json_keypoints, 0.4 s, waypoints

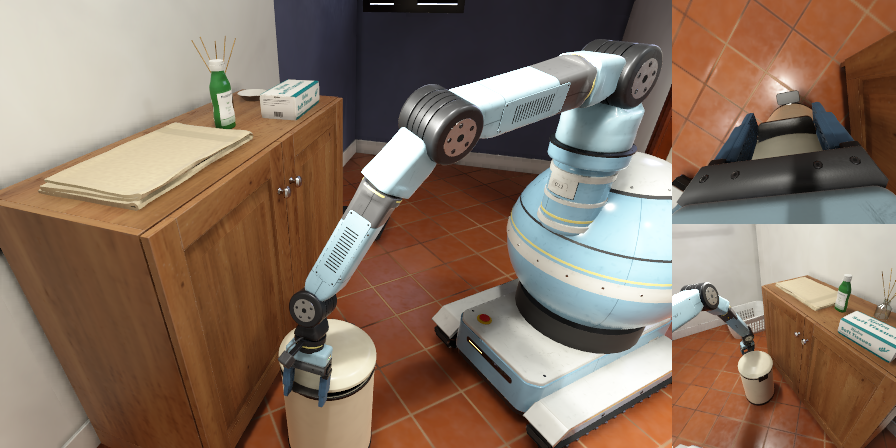R 948 29 378, 22 21 -95, 71 -71 0, 74. Camera 1135 608 1185, -36 -78 -51, -91 43 -1
{"arm": {"points": [922.2, 3.4, 492.2, 914.9, 62.3, 377.7, 981.4, -4.4, 377.9]}}

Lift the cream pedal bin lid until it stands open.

{"arm": {"points": [896.8, -23.2, 573.8, 900.1, 42.1, 463.9, 962.3, -20.4, 464.0]}}
